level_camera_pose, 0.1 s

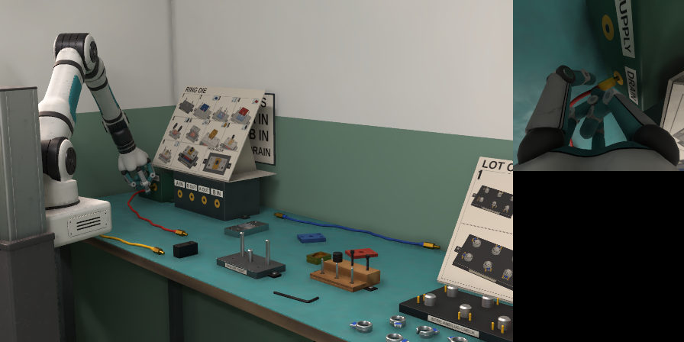R -380 479 2357, 30 92 26, 83 -12 -54, 17, tips 0 -21 144, -22 7 85, -3 -2 131, -15 20 146, 14 6 110. Base. Camera 531, 0 18 98, 100 1 0
R405620839530592526583488446017t500500500i500500500m500500500r500500500l500500500 B500500500

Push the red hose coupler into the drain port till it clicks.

Rt500502501i502500508m499499498r502497500l506501486
